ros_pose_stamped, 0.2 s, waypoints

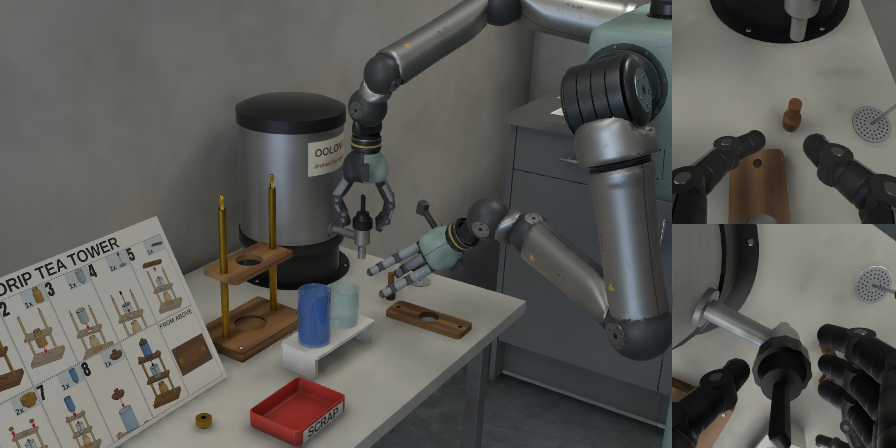R 582 46 913, 1 0 -100, -86 -51 -1, 49, tips 0 -34 145, 23 32 147, 0 33 147, -23 32 146. L 456 82 847, 73 -15 -66, -21 -98 -1, 27, tips 0 23 145, 23 -103 129, 0 -21 147, -23 -96 135. Base. Camera -279 1543 1594, 49 -79 -37, -85 -53 1
right_pose: {position: {x: 0.5825, y: 0.0464, z: 0.9127}, orientation: {x: -0.867, y: 0.497, z: -0.004, w: 0.004}}
right_gripper: {position: 0.0494}
right_thumb: {thumb_x: 0.0000, thumb_y: -0.0344, thumb_z: 0.1449}
right_index: {index_x: 0.0230, index_y: 0.0322, index_z: 0.1466}
right_middle: {middle_x: 0.0000, middle_y: 0.0327, middle_z: 0.1468}
right_ring: {ring_x: -0.0230, ring_y: 0.0324, ring_z: 0.1464}
left_pose: {position: {x: 0.4563, y: 0.0823, z: 0.8470}, orientation: {x: 0.907, y: -0.095, z: 0.407, w: 0.040}}
left_gripper: {position: 0.0267}
left_thumb: {thumb_x: 0.0000, thumb_y: 0.0232, thumb_z: 0.1447}
left_index: {index_x: 0.0230, index_y: -0.1027, index_z: 0.1289}
left_middle: {middle_x: 0.0000, middle_y: -0.0212, middle_z: 0.1468}
left_ring: {ring_x: -0.0230, ring_y: -0.0956, ring_z: 0.1351}
base: {forward: 0.0000, left: 0.0000, turn_left: 0.000}

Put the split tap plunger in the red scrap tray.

right_pose: {position: {x: 0.5826, y: 0.0464, z: 0.9124}, orientation: {x: -0.875, y: 0.484, z: -0.005, w: 0.005}}
right_gripper: {position: 0.0492}
right_thumb: {thumb_x: 0.0000, thumb_y: -0.0349, thumb_z: 0.1449}
right_index: {index_x: 0.0230, index_y: 0.0314, index_z: 0.1467}
right_middle: {middle_x: 0.0000, middle_y: 0.0332, middle_z: 0.1466}
right_ring: {ring_x: -0.0230, ring_y: 0.0325, ring_z: 0.1464}
left_pose: {position: {x: 0.4560, y: 0.0823, z: 0.8472}, orientation: {x: 0.907, y: -0.095, z: 0.408, w: 0.040}}
left_thumb: {thumb_x: 0.0000, thumb_y: 0.0234, thumb_z: 0.1446}
left_index: {index_x: 0.0230, index_y: -0.1026, index_z: 0.1287}
left_middle: {middle_x: 0.0000, middle_y: -0.0217, middle_z: 0.1468}
left_ring: {ring_x: -0.0230, ring_y: -0.0996, ring_z: 0.1315}
base: {forward: 0.0001, left: 0.0001, turn_left: 0.000}
